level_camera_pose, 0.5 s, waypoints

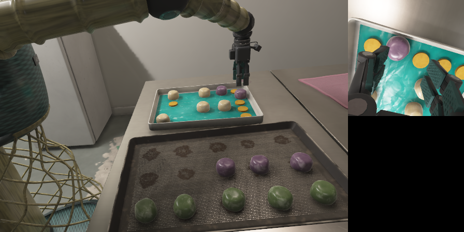R 248 394 961, 0 100 0, -5 0 -100, 64. Base. Camera 496, -5 49 87, 99 11 0
R562598490500600500495500400064 B500500500

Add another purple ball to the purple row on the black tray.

R565602495501600500495500400064
